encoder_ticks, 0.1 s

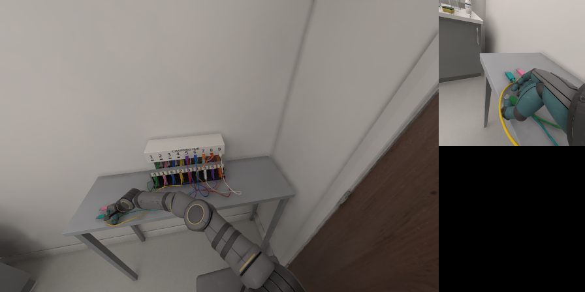R joints -27 84 63 42 -57 31 31, 457 555 870, -30 38 -87, 79 62 0, 12, tips 14 22 90, 14 57 91, 5 37 62. Torso joints 555. Base. Camera 25 142 1543, 79 -17 -59, -21 -98 0
1742,3007,2762,2526,1403,2404,2400,12,14,22,90,14,57,91,5,37,62,555,0,0,2048

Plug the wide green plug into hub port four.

1733,3020,2755,2519,1401,2391,2402,12,14,21,90,14,57,91,5,37,63,555,0,0,2048
